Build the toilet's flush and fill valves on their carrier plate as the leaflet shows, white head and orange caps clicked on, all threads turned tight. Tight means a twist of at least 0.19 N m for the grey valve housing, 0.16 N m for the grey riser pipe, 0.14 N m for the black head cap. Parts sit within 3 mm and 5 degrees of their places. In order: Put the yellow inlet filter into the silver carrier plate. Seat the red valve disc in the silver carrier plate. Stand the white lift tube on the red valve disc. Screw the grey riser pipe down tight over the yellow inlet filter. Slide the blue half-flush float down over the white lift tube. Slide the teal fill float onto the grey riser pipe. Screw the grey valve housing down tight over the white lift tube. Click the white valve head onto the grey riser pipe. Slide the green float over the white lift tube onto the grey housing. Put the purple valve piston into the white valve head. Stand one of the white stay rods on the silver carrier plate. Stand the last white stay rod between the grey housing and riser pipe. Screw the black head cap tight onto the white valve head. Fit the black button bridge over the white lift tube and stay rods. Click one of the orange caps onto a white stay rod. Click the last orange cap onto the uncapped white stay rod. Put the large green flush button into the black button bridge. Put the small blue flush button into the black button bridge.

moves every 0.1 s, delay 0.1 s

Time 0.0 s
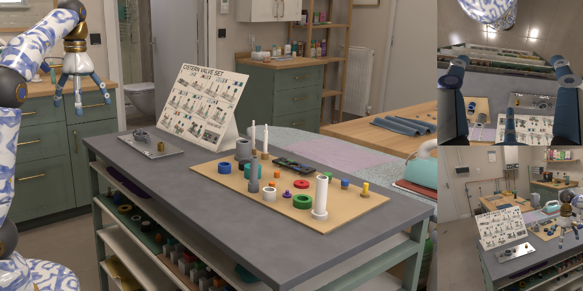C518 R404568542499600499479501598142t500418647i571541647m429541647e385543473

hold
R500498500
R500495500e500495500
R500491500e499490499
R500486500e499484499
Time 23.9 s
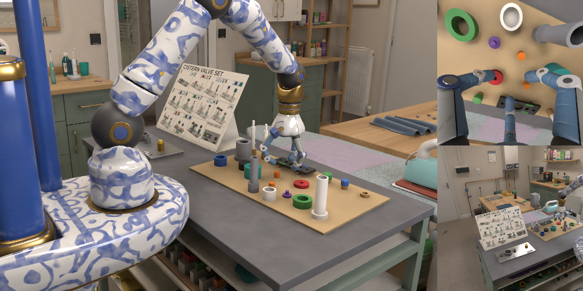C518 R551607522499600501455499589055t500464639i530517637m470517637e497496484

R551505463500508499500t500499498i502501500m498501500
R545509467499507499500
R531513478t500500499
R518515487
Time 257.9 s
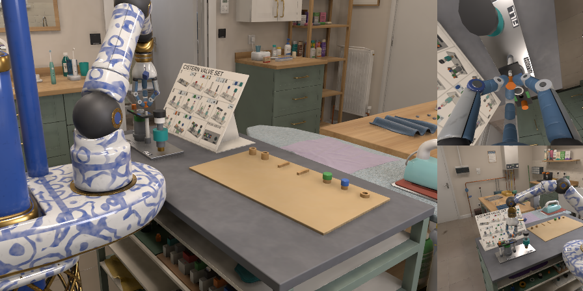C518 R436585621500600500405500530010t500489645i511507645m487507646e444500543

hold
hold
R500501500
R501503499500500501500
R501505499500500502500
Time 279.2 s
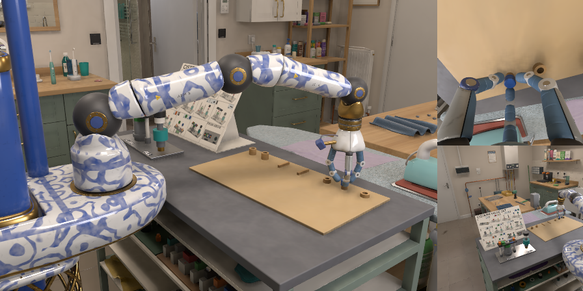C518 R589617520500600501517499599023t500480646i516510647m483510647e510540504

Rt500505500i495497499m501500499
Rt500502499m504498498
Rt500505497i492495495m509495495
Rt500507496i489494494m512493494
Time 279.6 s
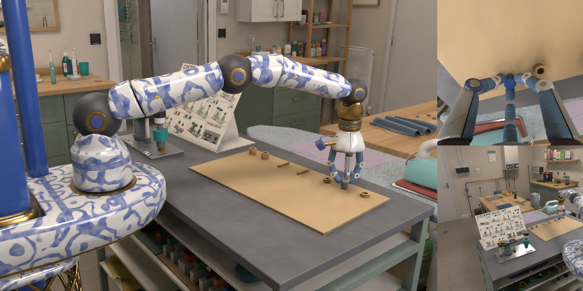C518 R589618520500600501517499599019t500483647i514508648m484510647e510540504

R500498500i490494494
R499488501
R495479504
R479475514
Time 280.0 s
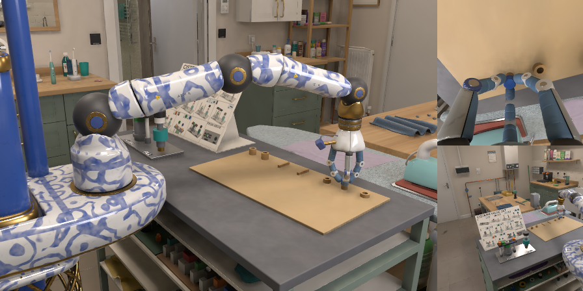C518 R589616520501600501517499599017t500483646i513508647m485509647e510539504

R462477524499501500500m510494495
R449480531499502500500
R445483534500502501500t500508496i488494494m512493494
R444485535500502501500t500510496i487493493m514492493
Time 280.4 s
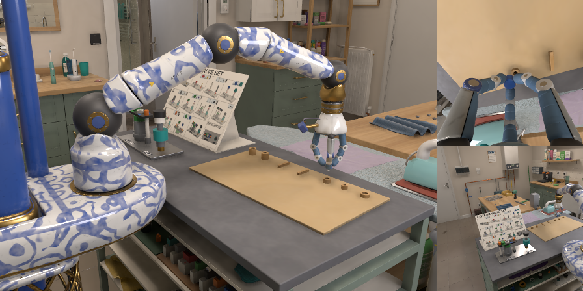C518 R576607529501600500518500598017t500483646i513508647m485508647e500519508

R443485536500503501500t500510495m514492492e462464516
R443486536500503501500
R443486536500503502500
R444486535500503502500i486493492
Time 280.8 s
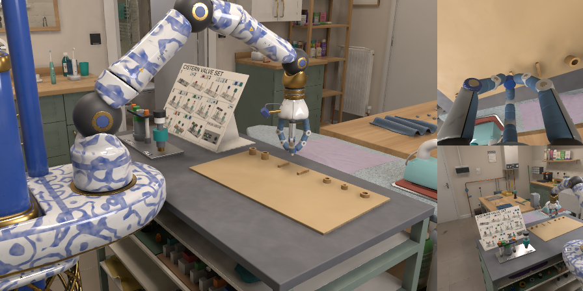C518 R553600545502600500522499598016t500484646i513508647m485508646e484502514

R444486536500503501500
R444486536500503501500
R443486536500503501500
R444486536500504501500
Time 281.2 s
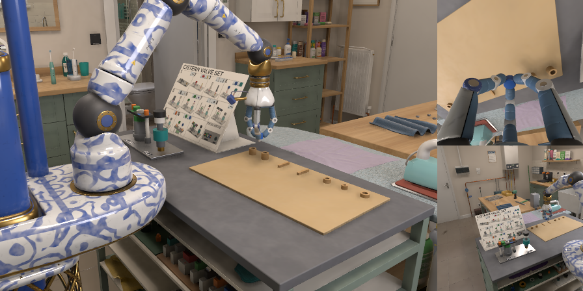C518 R529595560501600500526499596016t500484646i513508646m485508646e470494518

R444486536500504501500
R444486535500503501500
R444486535500503501500
R444486535500503501500
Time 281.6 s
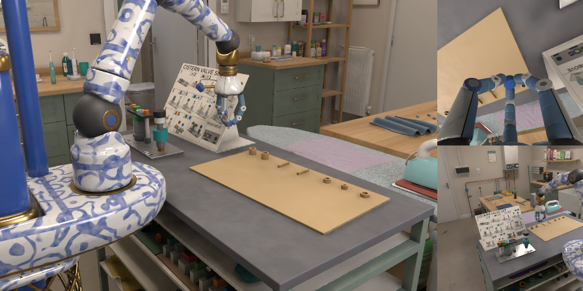C518 R506589576501600500531500595016t500484646i513508646m485508646e458489520

R443486536500504501500
R444486535500503501500
R444486535501503501500
R444486535501503501500
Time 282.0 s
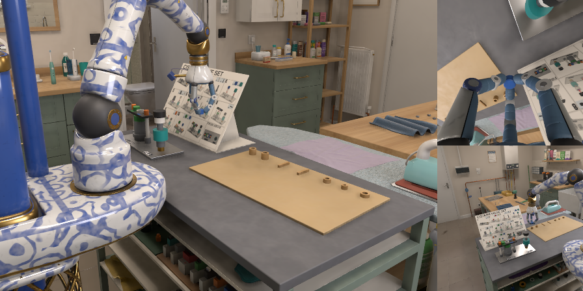C518 R483583592501600500536500593016t500484646i513508646m485508646e449488524

R444486535500503501500
R443486535500502501500
R443487535500502501500
R443489535501502501500
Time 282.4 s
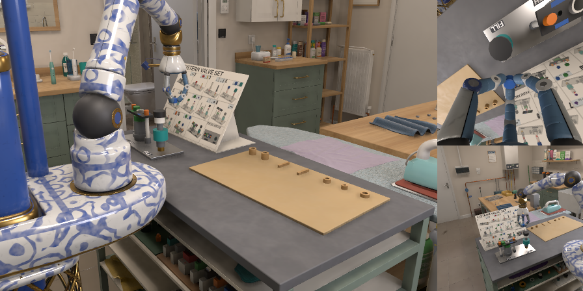C518 R460577607501600500540500592016t500484646i513508646m485508646e442490531

R445495535501502501500
R452509530
R462522524500501500500
R478527514
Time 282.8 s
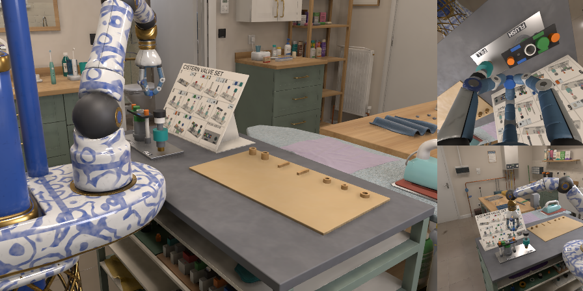C518 R438576622501600500543500591016t500484646i513508646m485508646e436498542

R491525506
R499517501
R500509500t500508496i489494494m511492494
R500504499t500507497i491496496m509493496
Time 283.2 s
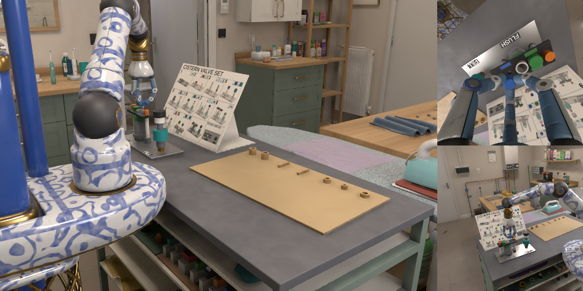C518 R432585626501600499543500590016t500484646i513508646m485508646e433503547

hold
hold
Rm511494495
hold
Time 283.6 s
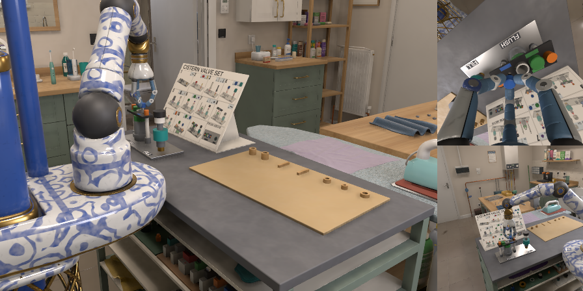C518 R432587626501600500543500590017t500483646i513508646m484508647e433502547

hold
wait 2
R500501500
R500503500500500499500e495501501
R500505500500500498500
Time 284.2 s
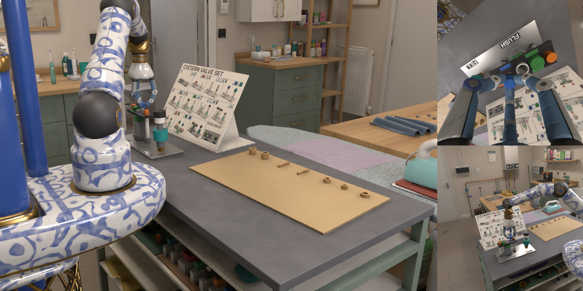C518 R432587626501600500543500590017t500483646i513508647m485508647e433502547

R500505500500500498500
R501505500
R500505500500500499500i492494496
R500505500
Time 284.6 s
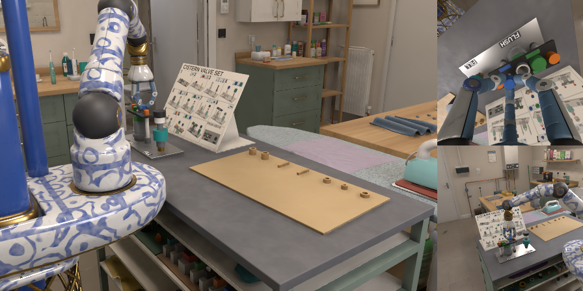C518 R432589626503600500543499590017t500483646i513508647m485508647e432503548

R500504500
R501504500
R500504500
R500504499
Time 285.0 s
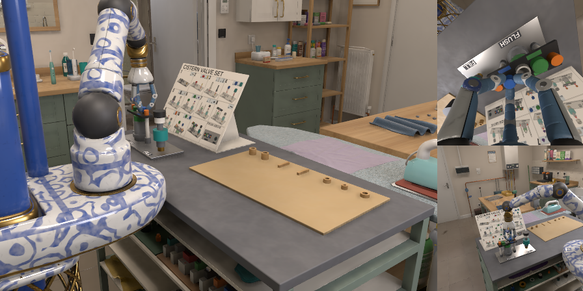C518 R432591626504600500543499590017t500483646i513507647m485508647e431504548

hold
R500499500t499509496i490495495m512493494
Ri489495494m512493493
hold
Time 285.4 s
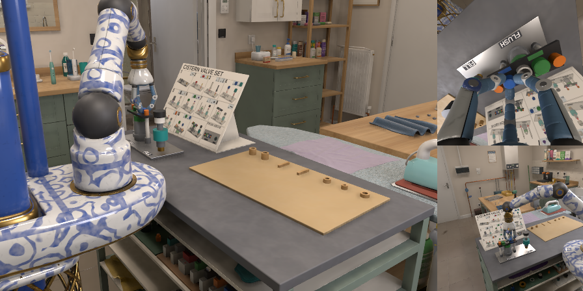C518 R432591626504600500543499590017t500483646i513507647m485508647e431504548

Rt499509496i489494494
hold
hold
R500500500500501500500t500506497i493496496m509495496
Rt500502499i498499499m503498499
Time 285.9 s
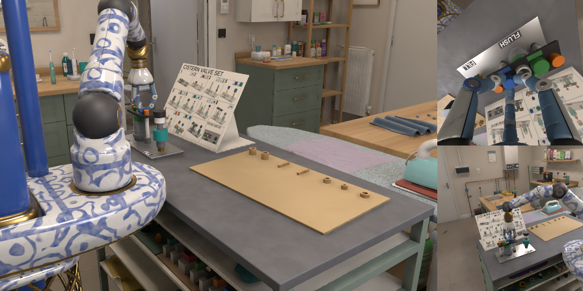C518 R432591626504600500543499590017t500483646i513507646m485508647e431504549

R500500500500502500500t500499500i501500500m499500500
R500499499500502500500t500499500i501501500m499501500
Rt500498500i502501500m499501500
R500500500t500498500i502501500m498501500
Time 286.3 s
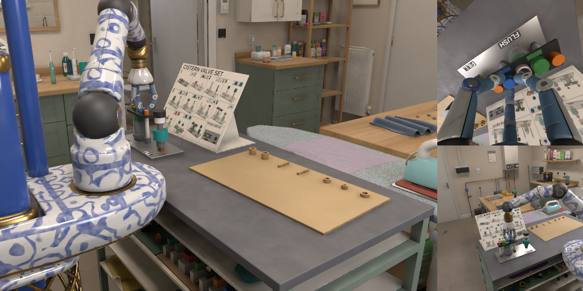C518 R432591626504600500545499589020t500481646i514508647m483509647e431504549

Rt500496500i504502500m496502500
Rt500498500i504503500
Rm498501500
Ri503502501
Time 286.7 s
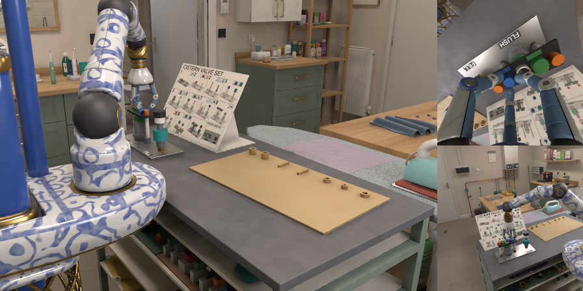C518 R432591626504600500545499589026t500478646i517509646m480511647e431504549

hold
Ri502501500
Rt500499500
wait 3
R500488500
